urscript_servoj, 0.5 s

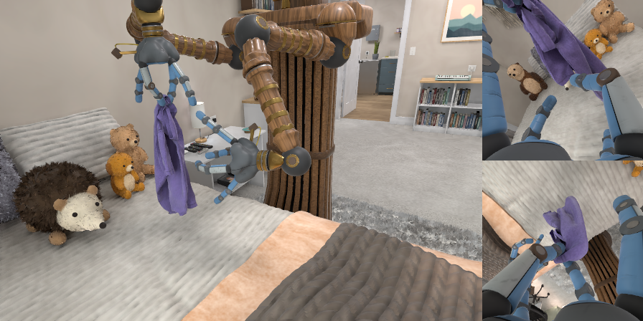R joints 26 103 -80 85 102 -101 -124, 729 -66 479, 0 0 -100, -100 -9 0, 0, tips 0 -7 179, 116 0 177, -6 12 180, -115 0 177. L joints -17 105 144 98 -62 -114 -66, 722 74 299, 24 -97 -7, -97 -24 2, 42, tips 0 31 178, 142 0 161, 0 -30 177, -144 0 159. Torso joints 368. Base. Camera 1304 660 618, -74 -56 -37, -59 81 -7
servoj([0.4596, 1.7974, -1.3947, 1.4786, 1.7762, -1.7620, -2.1694]) # right
rq_move(255) # right
set_thumb([0.000, -0.007, 0.179]) # right
set_index([0.116, 0.000, 0.177]) # right
set_middle([-0.006, 0.012, 0.180]) # right
set_ring([-0.115, 0.000, 0.177]) # right
servoj([-0.2993, 1.8274, 2.5112, 1.7072, -1.0812, -1.9861, -1.1445]) # left
rq_move(200) # left
set_thumb([0.000, 0.031, 0.178]) # left
set_index([0.142, 0.000, 0.161]) # left
set_middle([0.000, -0.030, 0.177]) # left
set_ring([-0.144, 0.000, 0.159]) # left
set_torso([0.368])
set_base([0.000, 0.000, 0.0000])

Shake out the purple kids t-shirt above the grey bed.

servoj([0.4595, 1.7970, -1.3952, 1.4794, 1.7764, -1.7623, -2.1685]) # right
set_thumb([0.000, 0.025, 0.155]) # right
set_middle([0.000, -0.033, 0.142]) # right
servoj([-0.2604, 1.7604, 2.5153, 1.3856, -1.1810, -2.0144, -1.0066]) # left
rq_move(196) # left
set_thumb([0.000, 0.033, 0.179]) # left
set_index([0.146, 0.000, 0.157]) # left
set_middle([0.000, -0.032, 0.179]) # left
set_ring([-0.146, 0.000, 0.158]) # left
set_base([0.000, 0.000, 0.0001])
